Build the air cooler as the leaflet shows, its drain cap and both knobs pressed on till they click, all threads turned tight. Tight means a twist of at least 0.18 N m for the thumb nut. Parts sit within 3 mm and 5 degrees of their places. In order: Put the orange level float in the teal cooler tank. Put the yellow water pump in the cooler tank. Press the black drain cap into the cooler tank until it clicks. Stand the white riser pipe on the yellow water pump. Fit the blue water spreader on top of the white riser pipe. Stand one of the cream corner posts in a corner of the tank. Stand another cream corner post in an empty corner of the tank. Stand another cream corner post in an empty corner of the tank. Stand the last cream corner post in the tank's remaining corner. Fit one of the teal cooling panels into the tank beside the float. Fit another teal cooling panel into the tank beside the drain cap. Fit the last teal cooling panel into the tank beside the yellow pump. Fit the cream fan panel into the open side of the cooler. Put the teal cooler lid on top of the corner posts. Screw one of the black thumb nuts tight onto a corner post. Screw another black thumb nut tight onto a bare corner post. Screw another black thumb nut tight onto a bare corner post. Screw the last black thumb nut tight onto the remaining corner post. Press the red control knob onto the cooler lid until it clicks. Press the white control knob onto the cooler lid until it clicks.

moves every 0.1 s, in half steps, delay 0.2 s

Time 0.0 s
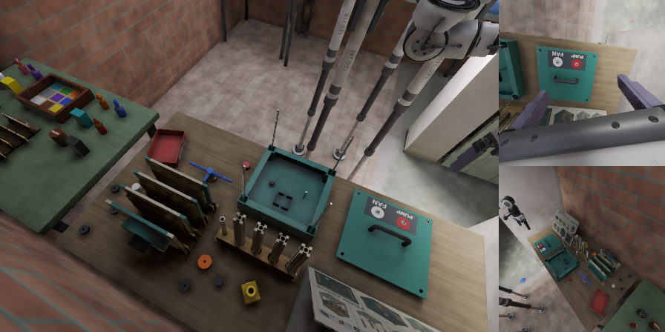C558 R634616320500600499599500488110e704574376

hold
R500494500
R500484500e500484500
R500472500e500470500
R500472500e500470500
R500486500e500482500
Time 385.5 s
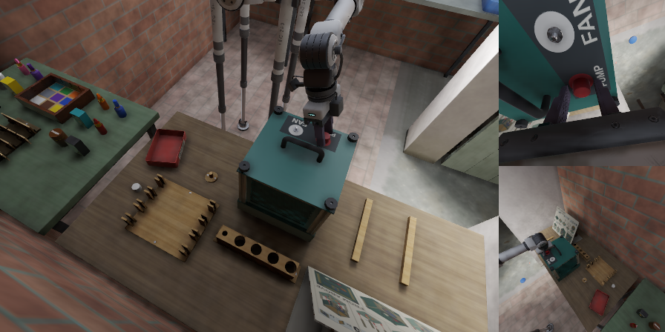C558 R553626352530593479556501583040e569571449

R494410500
R483420499
R465448497501500501506
R443478498504498504500
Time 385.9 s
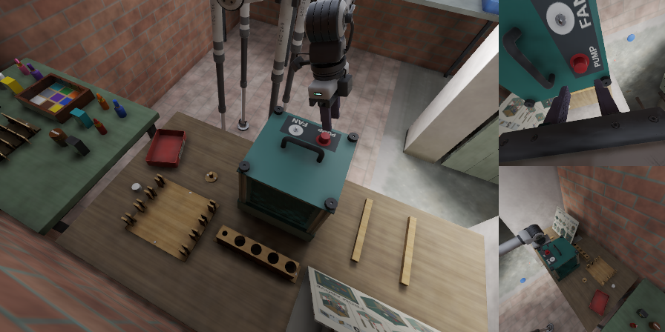C558 R552609352530593479556501583040e567563449

R421506497504498504500
R404528496503500506500
R394540494504500507500
R393542495505498509500
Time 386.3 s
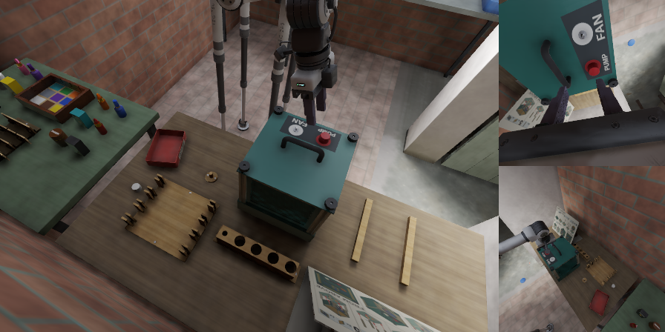C558 R536608351527594481555501583046e563561442

R391540494504498507500
R393540495504498507500
R391540497504500507500
R393540495504500507500
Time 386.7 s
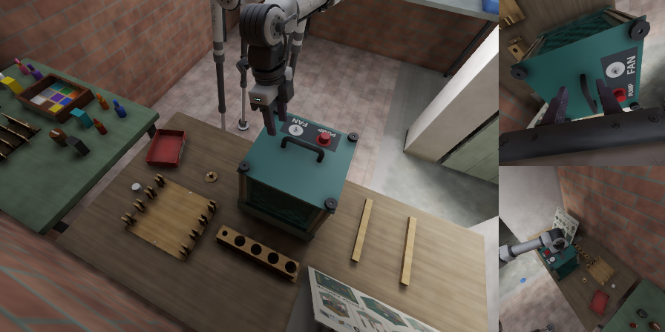C558 R514617350522596484554501584046e557564430

R393540495504498507500e453526440
R393540495504498507500e452532441
R391540494504500507500e444528442
R393538495504500507500
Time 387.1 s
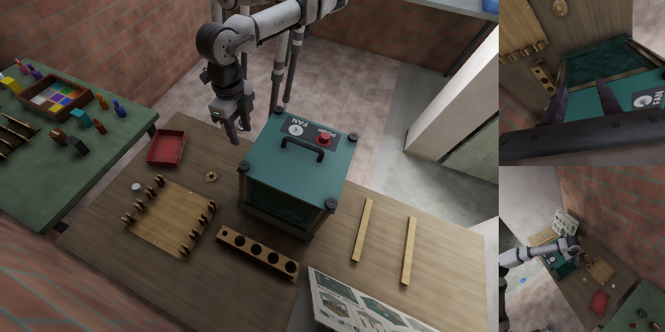C558 R488626348517598488553501585046e547569418

R393538495504498507500
R393538495504498507500
R393540495504500507500
R394540494504500507500
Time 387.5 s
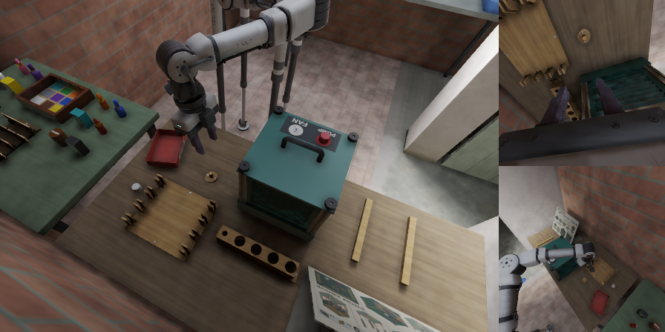C558 R468633347513599491552501585046e534574407

R393540495504498507500
R391540494504498507500
R391540494504500507500
R393538495504500507500
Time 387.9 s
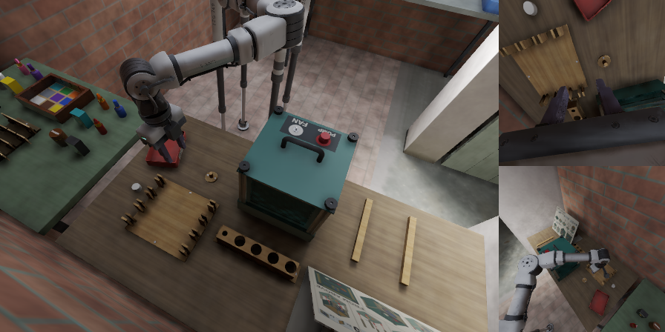C558 R446642346508599494552501586046e518580398

R394542497504500507500
R397546494504498507500
R405558494503498506500
R417572495503498506500
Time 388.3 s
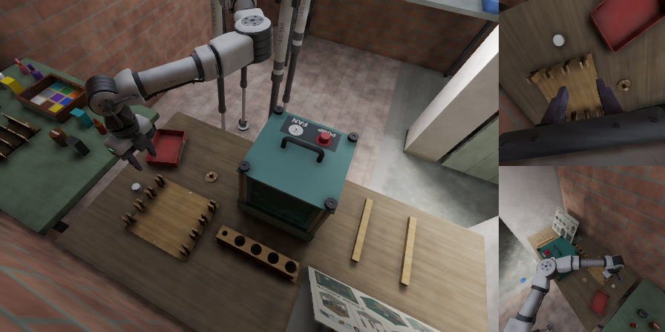C558 R424651345503600498551500586046e499587393

R436586499501500504500
R458594498501500504500
R479584498
R493564498
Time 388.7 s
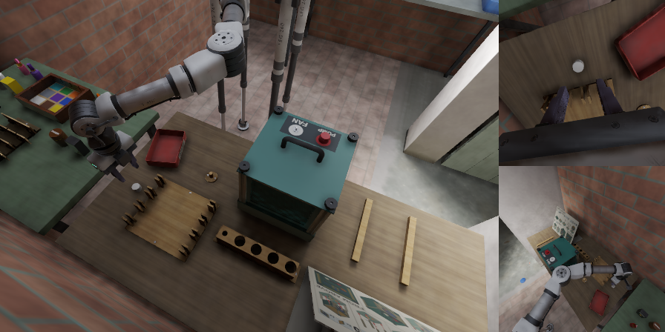C558 R409668344500600499551500586046e485597392

R497538500
R500516500
hold
hold
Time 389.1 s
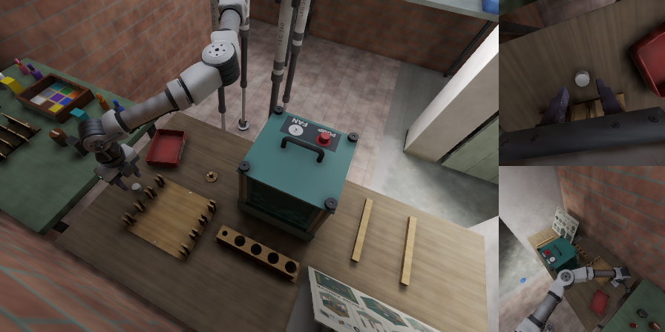C558 R408677343500600499551501586046e483602393

hold
R500512500
R500526500
R500538500
R500542500
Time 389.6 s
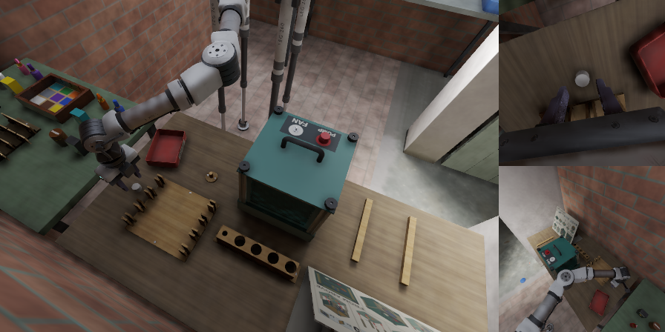C558 R408679343500600499551501586046e483603393

R500538500
R500528500
R500516500
R500508500500500500469
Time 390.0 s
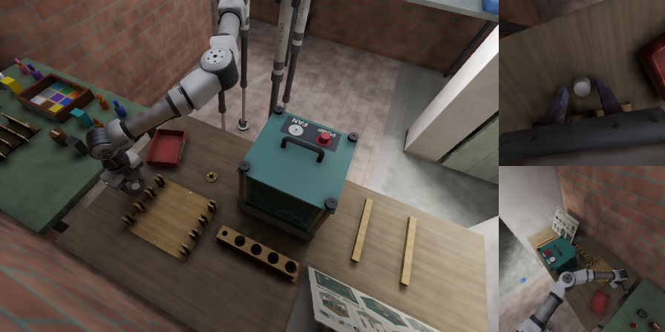C558 R409687343500600499550501586046e481607394

hold
hold
hold
hold
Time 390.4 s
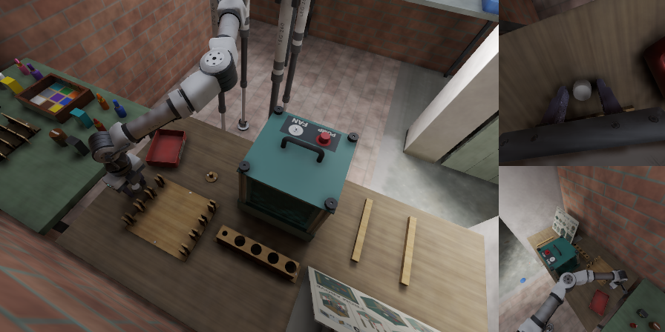C558 R408688343500600499550501586046e481607394

hold
hold
hold
hold
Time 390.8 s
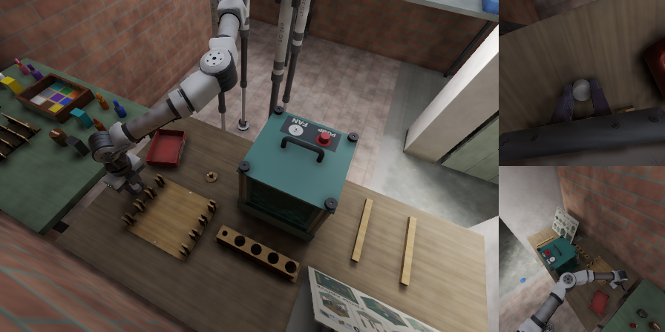C558 R408688343500600499550501586026e481607394

R500480500
R500458500
R500428500
R503408500
R511394500
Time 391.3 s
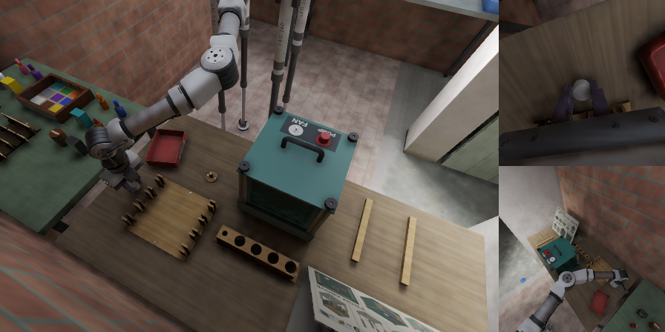C558 R408680343500600499550501586026e483603393

R525396504500500500500
R549408506e561456498
R573424509
R592442511501498499500
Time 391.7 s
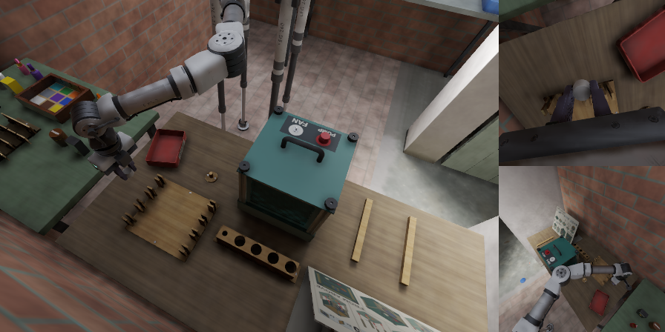C558 R414659344499600499550502586026e491592392

R601454513
R606462515500498500500
R607464513500498500500
R607464513
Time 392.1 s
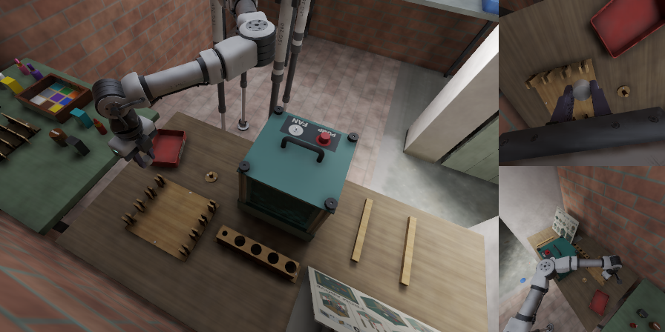C558 R434648347500600498549502587026e512586395

R607462513503498500500
R606464515
R606462515
R606462515501498499500
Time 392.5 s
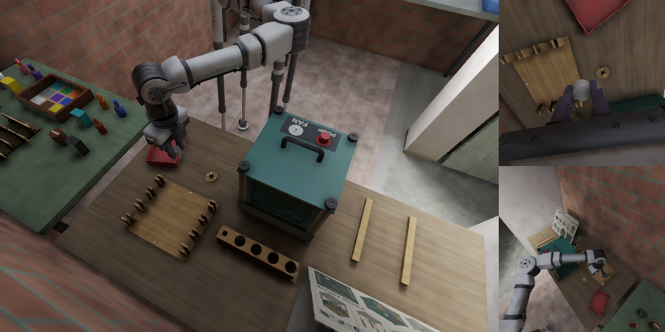C558 R457641350499600499548501588026e531581404

R606464512
R604464513500498500500
R606462515
R606462515
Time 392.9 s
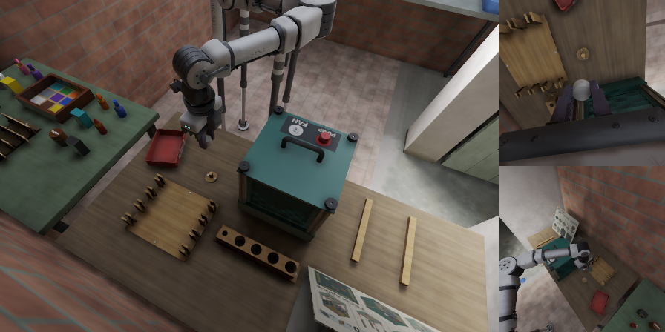C558 R479633353500600499547501588026e546577415

R607462513501498499500
R606462512
R604464513
R606464515500498500500
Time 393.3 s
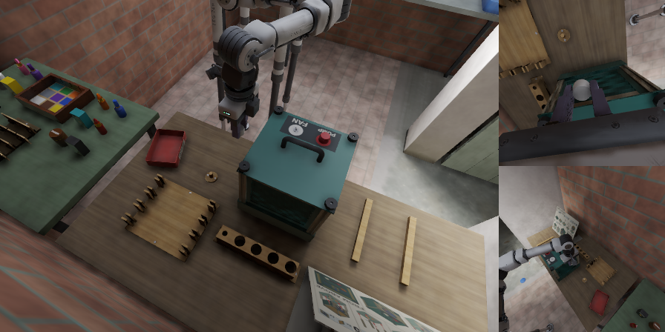C558 R504624357500600499546501589026e558574428

R604464513
R601466513
R592474511501498499500
R573498509
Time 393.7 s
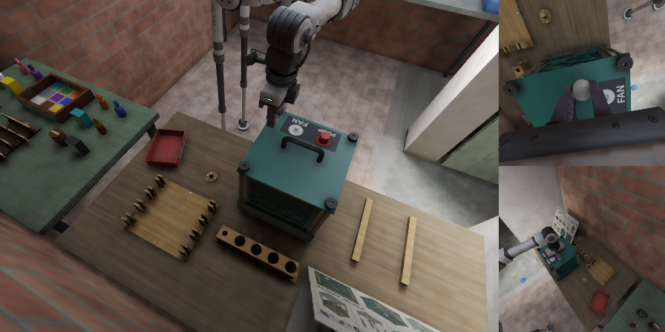C558 R523617360500600499546501589026e565572440

R552522507
R530538503
R511540500
R501526501
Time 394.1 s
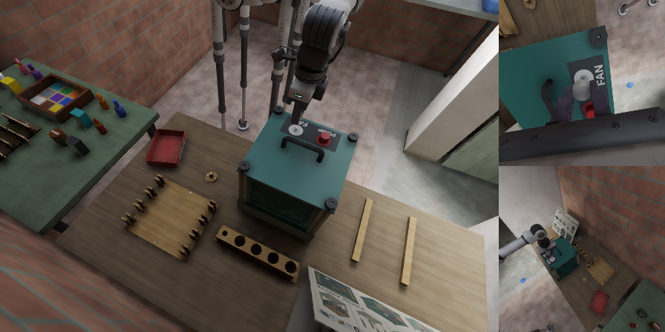C558 R535620361500600500545500589026e568574445

R500510500
hold
hold
hold
R500504500
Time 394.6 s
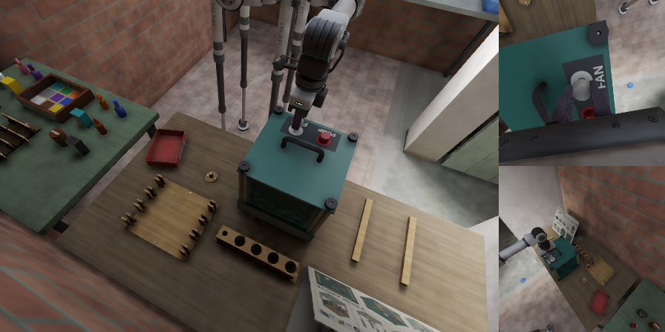C558 R535624361500600500545500589026e569576445

R500508500
R500510500
R500512500
R500512500
R500512500
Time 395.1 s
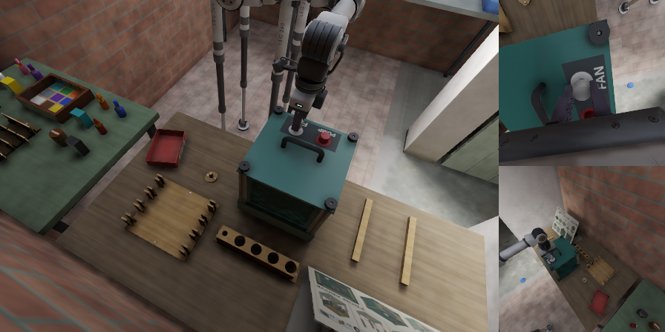C558 R535625361500600500545500589026e569577445

R500512500
R500512500
R500512500
R500512500
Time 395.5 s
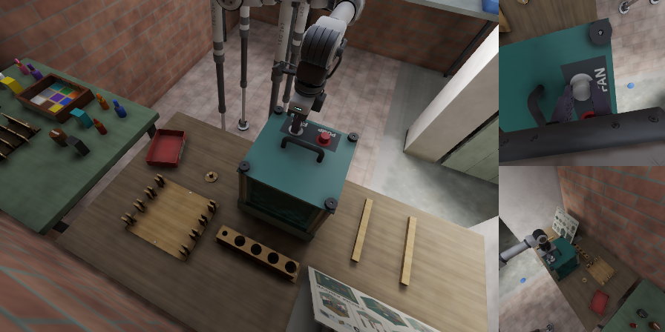C558 R535628361500600500545500589026e569578445

R500512500
R500516500e503518500
R500520500500500500500e503518500
R500522500
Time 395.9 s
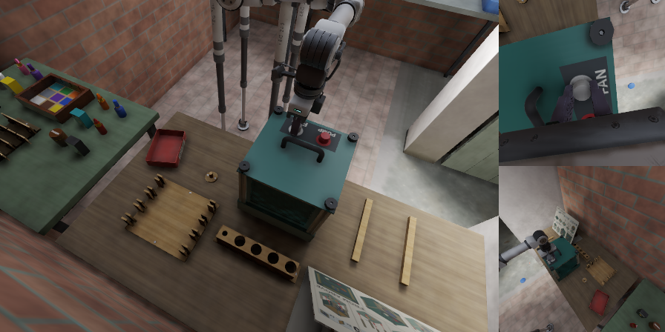C558 R535629361500600499545501589026e569579445

R500526500
R500528500
R500532500
R500502497
hold
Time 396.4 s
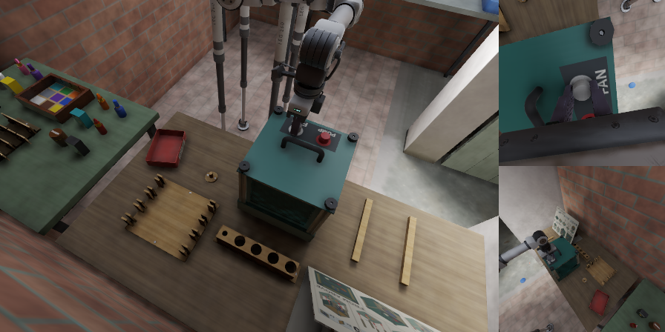C558 R535629361501600498545501589026e570580445

hold
hold
hold
hold
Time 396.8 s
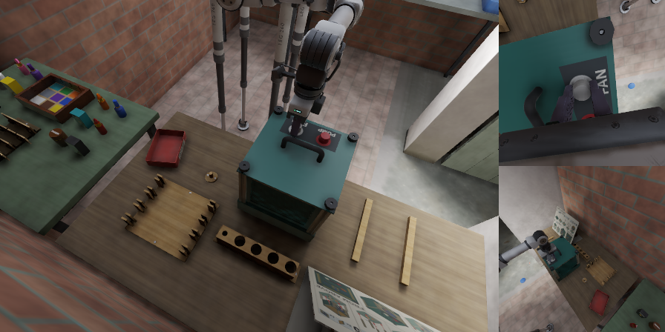C558 R535629361500600499545501589026e569580445

R500500500
hold
hold
hold
R500500500500500500514
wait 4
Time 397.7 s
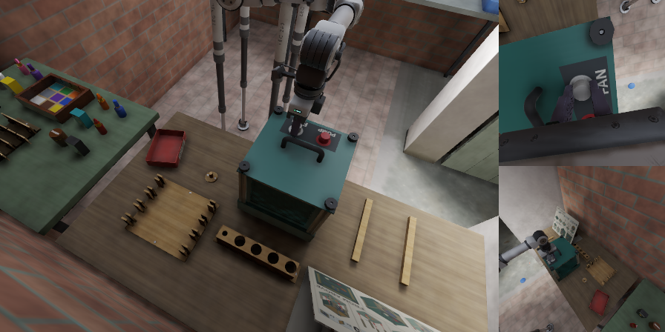C558 R535629361500600499545501589027e569579445

hold
R500496500
R500482500
R499462501
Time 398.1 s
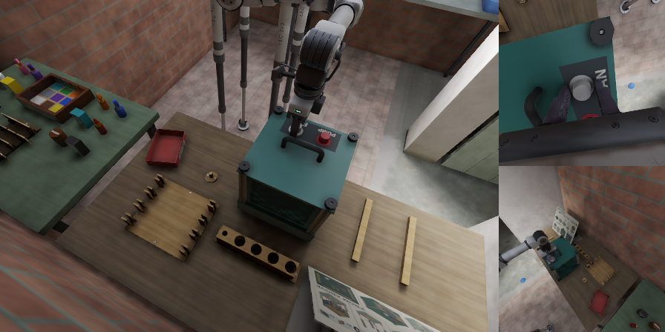C558 R535629361500600499545501589040e569579445

R498442504
R497430511
R489432529
R482442546
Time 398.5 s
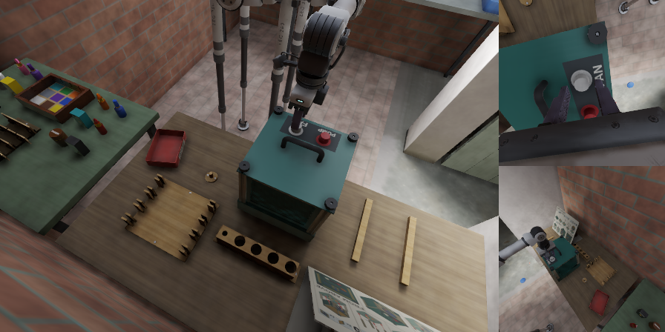C558 R535618362500600499545501589040e569574446

R478454558
R476462565
R474466567
R477468561
